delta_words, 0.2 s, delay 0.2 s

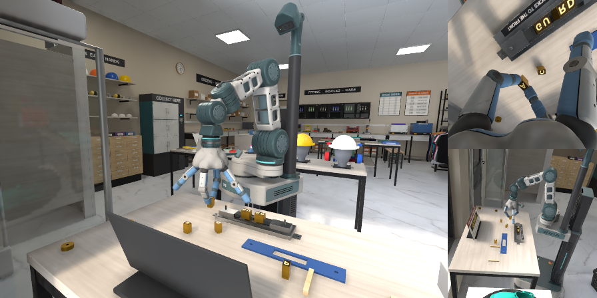R -40 232 639, -1 100 -1, -35 -1 -94, 15, tips 0 -17 157, 117 0 144, 0 17 157, -126 0 136. Base. Camera 324, 0 12 99, 100 -1 0

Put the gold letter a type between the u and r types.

R right 103 down 2 cw 3 tipright 1 close 15t500507497i500500500m500488494r500500500 B500500500
